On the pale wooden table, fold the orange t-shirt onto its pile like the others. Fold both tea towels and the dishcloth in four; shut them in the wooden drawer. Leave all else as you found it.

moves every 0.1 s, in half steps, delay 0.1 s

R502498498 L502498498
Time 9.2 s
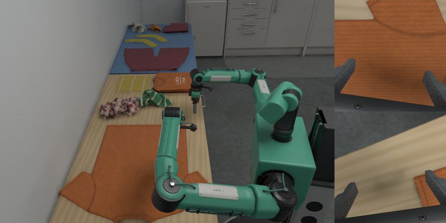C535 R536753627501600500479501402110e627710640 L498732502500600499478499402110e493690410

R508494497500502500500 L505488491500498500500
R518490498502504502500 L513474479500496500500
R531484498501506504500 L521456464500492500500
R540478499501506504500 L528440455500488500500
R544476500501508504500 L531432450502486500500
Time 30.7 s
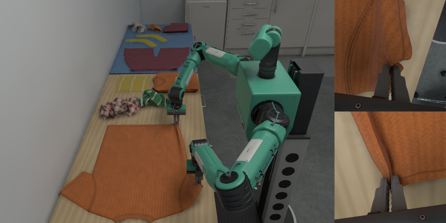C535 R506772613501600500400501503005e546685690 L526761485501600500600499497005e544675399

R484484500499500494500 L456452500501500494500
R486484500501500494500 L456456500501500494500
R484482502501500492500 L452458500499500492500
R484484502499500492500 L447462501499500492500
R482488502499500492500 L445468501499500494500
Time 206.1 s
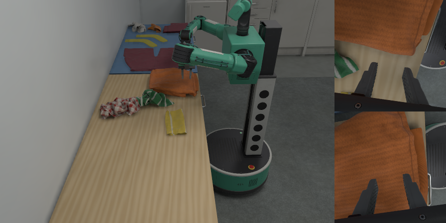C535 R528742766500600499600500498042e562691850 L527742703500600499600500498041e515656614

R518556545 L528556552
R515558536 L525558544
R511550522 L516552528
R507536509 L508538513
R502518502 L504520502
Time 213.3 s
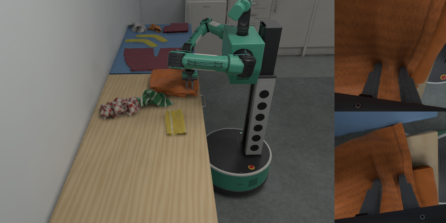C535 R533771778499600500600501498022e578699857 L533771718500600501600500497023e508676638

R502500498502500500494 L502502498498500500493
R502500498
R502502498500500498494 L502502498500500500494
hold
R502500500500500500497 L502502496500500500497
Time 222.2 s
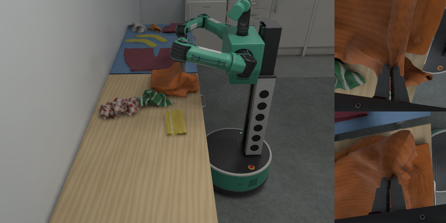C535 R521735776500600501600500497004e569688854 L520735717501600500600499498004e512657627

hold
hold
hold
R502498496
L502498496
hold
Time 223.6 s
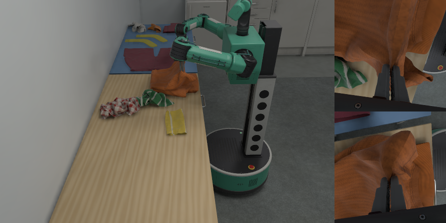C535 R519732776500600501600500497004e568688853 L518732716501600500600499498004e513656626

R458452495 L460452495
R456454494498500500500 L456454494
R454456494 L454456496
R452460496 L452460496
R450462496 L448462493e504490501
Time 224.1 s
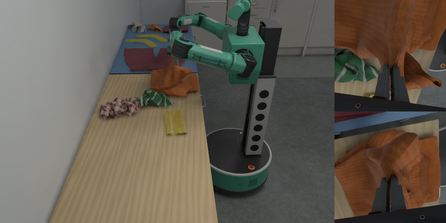C535 R508721775501600500600499497004e560684849 L506721716500600500600500498004e514653624

R448464493 L446466493502500502500
R446468493e463482473 L446468495
R446472495 L448472495
R456478496 L458480495
R472488496 L470488496
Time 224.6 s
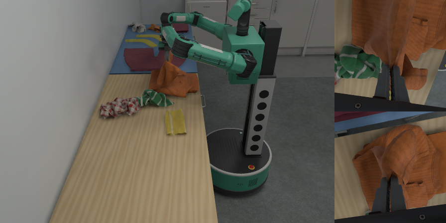C535 R493712774501600500600499497004e551680843 L491712715500600501600500498004e515651625

R488494496 L486492496
R498496498
hold
hold
hold
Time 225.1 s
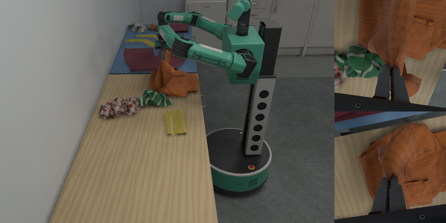C535 R489711774500600500600500497004e548680841 L487710715500600501600500498004e515651625

B502500500
B508500500
B518500500
B530500499
B539500499
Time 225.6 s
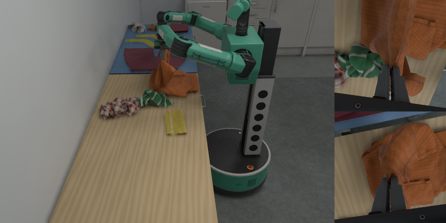C535 R486710774500600500600500497004e544680841 L484710715499600501600501498004e511651625

B545500499
B549500500
B551500500
B550499499
B547499499
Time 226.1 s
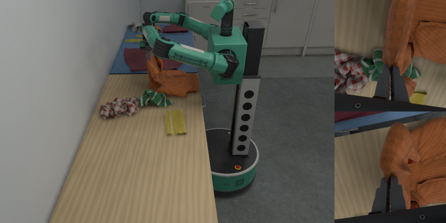C535 R461711775501600500600499497004e520680842 L459710716500600500600500497004e486651626

B542500500
L504498499 B533500500
B523500500
B511500500
hold
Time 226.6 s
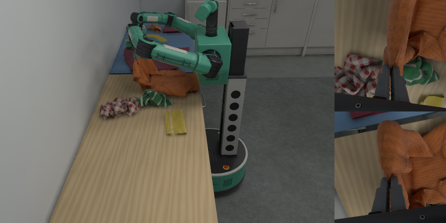C535 R440711776501600500600499497004e501680843 L438711717500600500600500497004e466651627

hold
hold
hold
hold
hold
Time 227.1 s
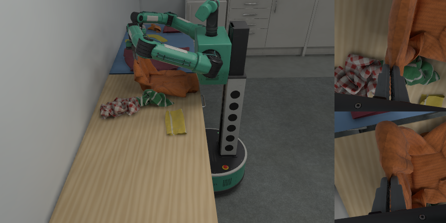C535 R440711776500600500600500497004e500680843 L439710717499600501600501497004e466651627

hold
hold
hold
hold
hold
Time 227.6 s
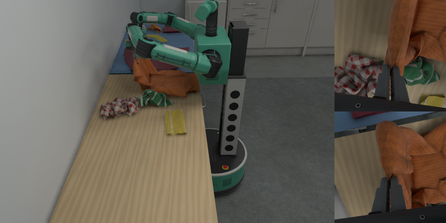C535 R440711776500600500600500497004e500680843 L439710717500600500600500497004e466651627

R490504497 L490506497
R474512497 L476514497
R460522495 L460522497
R450530494 L450530496
R448534495 L450534496
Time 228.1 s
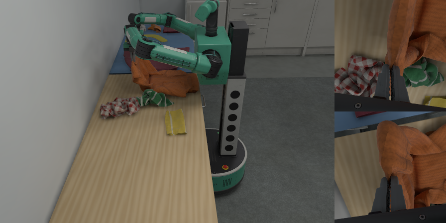C535 R435714776501600500600499497004e497681840 L433714717500600500600500497004e464654628

R450536496 L450536496
R454538496 L452538496
R456540496500498502500 L456542496500500500500
R458542497 L458544497
R458544497e479512477 L458544497
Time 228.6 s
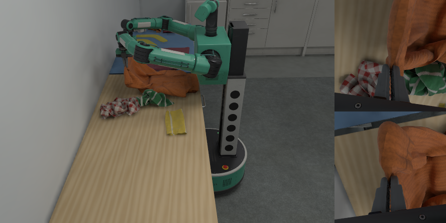C535 R421724775501600500600499497004e491685835 L420724716500600500600500497004e461662633

R460546497 L460546497
R462546495 L462546497500500502500
R466550498 L464550497
R468548498 L468550498
R476540499 L476540497
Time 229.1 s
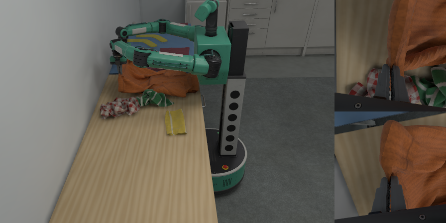C535 R410738775501600500600499498004e485690829 L409738716500600500600500497004e459671638

R484526498 L486526498
L496510498
R500500498
L502498498
hold
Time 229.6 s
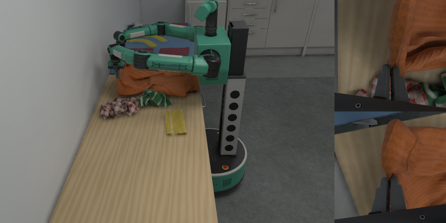C535 R406744775500600500600500498004e484693827 L405744716500600500600500497004e459676640

hold
hold
hold
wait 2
R494508497 L494508497
R486520498 L484520498
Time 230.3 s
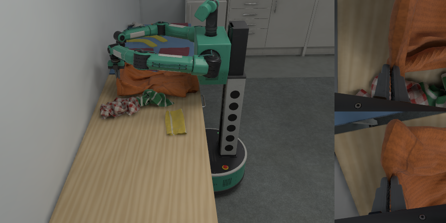C535 R406745775500600500600500498004e484693827 L405744716500600500600500497004e459676641

R476534497 L476534499
R470542498 L470542498
R470546498500502502500 L470548496
R472546496e482514471 L470546496
R474548497e478518467 L472548498
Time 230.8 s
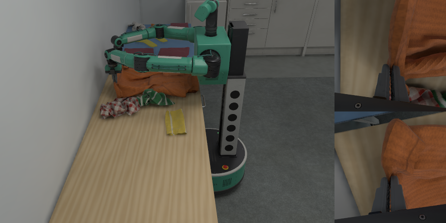C535 R399754775500600500600500497004e480697822 L398754716500600500600500497004e458683646

R474548499e478522465 L476548499
R476550499 L478550497
R478548499 L478550497
R486540498 L484540498
R492526499 L492526499
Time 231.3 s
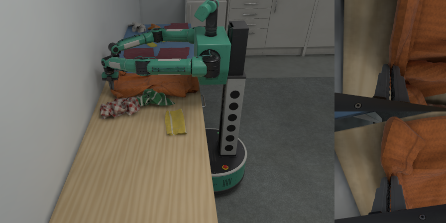C535 R392768775500600500600500497004e476703815 L390768716500600500600500497004e459693656

R498510500 L500510498
hold
hold
L502498496
hold
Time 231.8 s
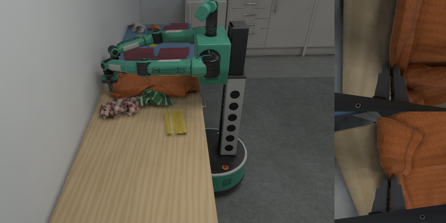C535 R391772775500600500600500497004e476704813 L389772716500600500600500497004e460696658

hold
R502496496
hold
R500496498
R500496498
hold
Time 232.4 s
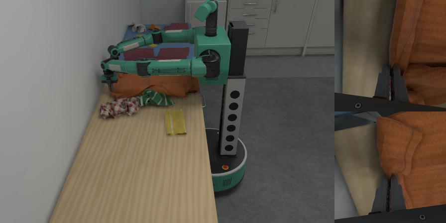C535 R390772775500600500600500497004e476704813 L389772716500600500600500497004e460696658

hold
R502498498500500500511 L502496498500500500511
R500498500500500500527 L500496498500500500526
L500498498
R500498500 L500498498
hold
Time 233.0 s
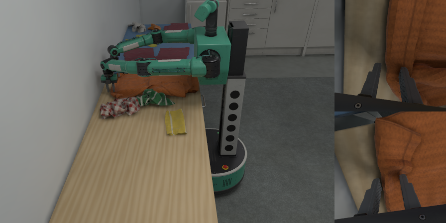C535 R390772775500600500600500497031e475704812 L388772716500600500600500497030e460697659

hold
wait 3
L504496497
hold
hold
hold
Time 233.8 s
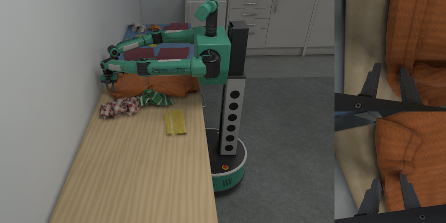C535 R390772775500600500600500497031e475704812 L388772716500600500600500497030e460696659

R484498498501500506500 L486498498499498506500
R466498498500500512500 L470498498500498514500
R456498498501500522500 L458498499501500522500
R456492500502500529500 L456492496500500528500
R468468498501500524500 L470466498501500524500
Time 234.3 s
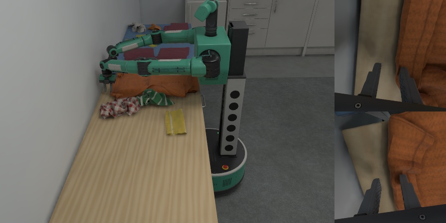C535 R384772775491600500600509497031e475705811 L382772716491600500600509498030e461697661

R486442498500502516506 L488442496500502516503
R508434499498512504500e499468510 L507436493499512504500
R524442499497522494505e499472506 L523440491497522494500
R534446498497524490500e503478508 L536444488497524492500
R541446497497522492504e506480515 L542444487497522492505
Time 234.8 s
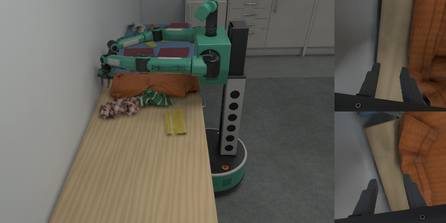C535 R381760775481598501598519489041e476699815 L379759716481598500598519489033e459688654

R545444496497518492500e512478520 L546444486497520492500
R547444496497518492503 L548444488497518492500
R547446498497516494500 L548448486497518492500e502464472
R549448498497518494504 L548450486497518494500
R545452498497520494500 L546456488497520494500
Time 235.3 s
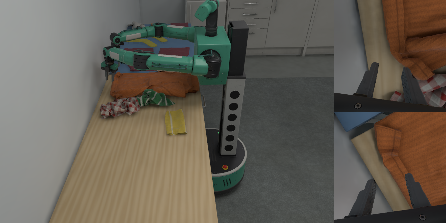C535 R392746775488599501595512471048e480693822 L391745712488599500595511471038e459676642

R541458497499522494503 L542460487499522494503
R536464499499526496500 L537466491499528496500
R532466500499532496503 L535472492498530498500
R532468500499532496500 L535474492498532498500
R534468498498532498503 L537474491498532498500
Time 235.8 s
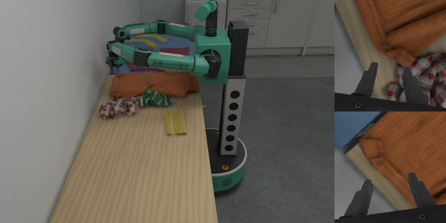C535 R403735775492600501586507449058e484690827 L401735710492600501586507449041e460669634

R536468501498532498500 L540474489498532498500
R538468501498532498503 L542472489498532498500
R540468501500532498500e511484511 L544474490498532498500
R542466501501532496503e512482514 L546474490499532496500e499494490
R544464500499532496500 L548472488499534496500e507490477
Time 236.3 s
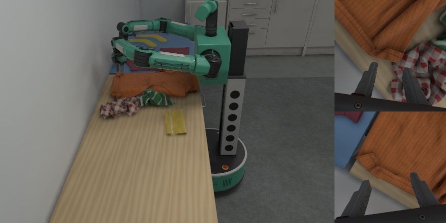C535 R412727776494600502566505425064e488687832 L412729708494600501567505426041e461665626

R544466502498532498503 L550474488500532498500e509484475
R546464502498532498500 L552472489500532498500e509484475
R548464502498532498503 L554472487498532498500
R548462502498532498500 L554472487498534498500
R550462502498534498503 L556472487498532498500
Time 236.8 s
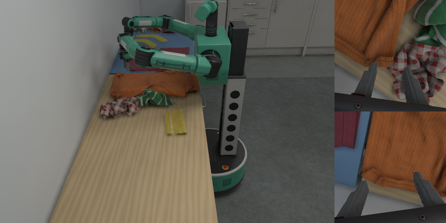C535 R424718776497600501541503409073e493683837 L425722705497600501541503409041e464661619

R552464503499534496500 L556472487498532498500
R552464503499532496503e522476517 L558472487498532498500
R552460503500532498500e524470517 L560472486498534498500
R552462503500530498500e526470517 L558474485498532498500
R544470500498524498500e521478513 L548478488498524498500
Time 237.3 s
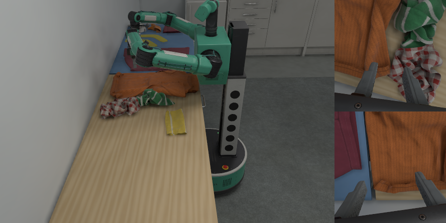C535 R437709778499600501511501401079e499678842 L440715702499600501512501401041e467657612

R530478500498518498500 L533484492498516498500
R516488500 L517492496
L506498497500504498500
hold
L502498498500500500500
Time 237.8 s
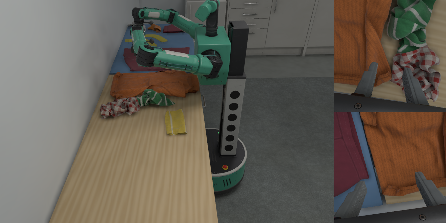C535 R444704778500600500498500400079e503675844 L447711701500600500498500400041e468656610

R500500498500500500497 L500500500
R490514501500500500497 L490512501500496500500
R477532505500500500495 L478526501500494500500
R463552507 L465542504500490500500
R452562510500500500494 L455552504502488500500
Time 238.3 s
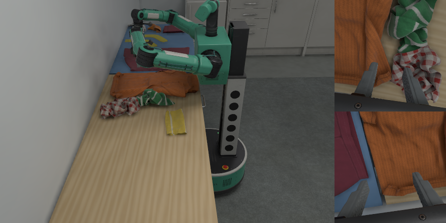C535 R441708779500600500498500400071e502676844 L444714701501600500500500400041e467658611

R448568511 L453558504502486500500
R448570511500502502494 L451558506500486502500
R450570512 L453556506500486502500e487528525
R452568514502500502492 L455556506500484502500e486530526
R452570512 L457558505500484502500e487534525
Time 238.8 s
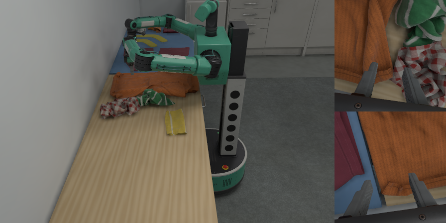C535 R427726782501600500497500400059e498684841 L431730703500600500512500401041e463666616

R454572510500500500490 L457562503502482500500e487538525
R459574509 L461564503502480500500
R464578510e479528479 L467566504502480502500
R473580507e482528482 L473568503500484502500
R479582505 L480572501500488502500
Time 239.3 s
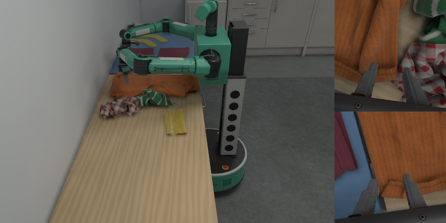C535 R415747786501600500497500400041e493691837 L420747705500600500529500404041e460675622

R481584504 L484574500500490500500
R483582504 L486572500500490500500
R490564503 L492558501502492502500
R496544501 L496540499502494502500
R500520498 L500518498
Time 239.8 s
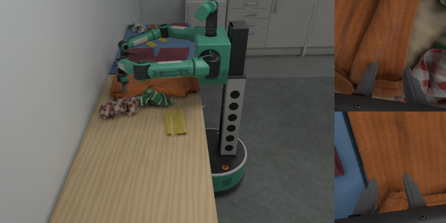C535 R410769788501600500497500400041e490701833 L415767706500600500539500408041e459686626

L502504498500498500500
R502496498
hold
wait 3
L500498498
hold
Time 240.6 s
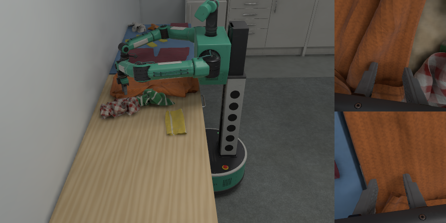C535 R410772788501600500498500400041e490702833 L415769706500600500540500409041e459688627

hold
hold
R502506500500502502500 L502510496508502503500
R500512500 L502520496513502506500
R500510498 L502516496509500505500
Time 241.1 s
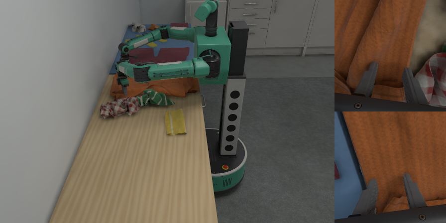C535 R410773788500600500497500400041e490702833 L415771705499600504540504408041e459689625

L502504498
R502498500
hold
R502498498 L502500498
R502506498 L500508498
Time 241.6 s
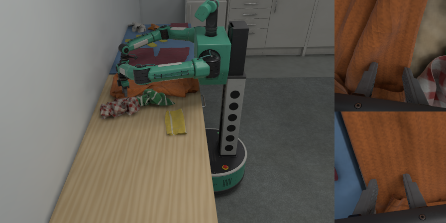C535 R409774788500600500497500400041e490703833 L415772705497600506540507408041e459690623

R502516498 L500516498
R502520498 L502518500
R502516498 L502516500500500500497
R502510498502500500497 L502512500
R502508498500500500496 L500508498
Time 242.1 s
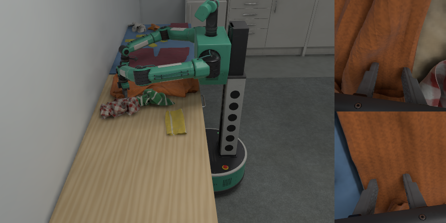C535 R409777788499600500497500400041e490705832 L415777705497600506540507408038e459693624

R502506498 L500506498
R502506498500500500503
hold
R502504500 L502506498502500500503
hold
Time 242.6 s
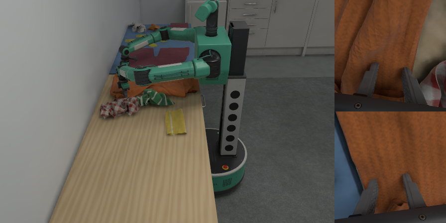C535 R410777788499600501497501400040e490705832 L415777705497600506540507409038e459693624

L502506498
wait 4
R502504498500500500494 L502506498500500500493
R501504496
R501504494500500500492 L502504498500500500492
R501504492
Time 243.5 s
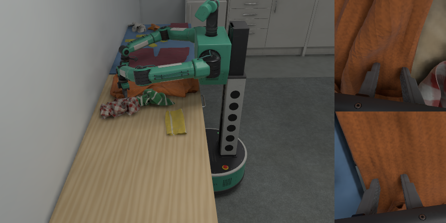C535 R409777788499600501497501400029e490705832 L415777705497600506540506409029e459693624

R503504490498500500495 L502504500502502500495
R503504490
R503504492500500500495 L502504500502500500495
R501504490
R501504490500500500495 L502504498500500500495
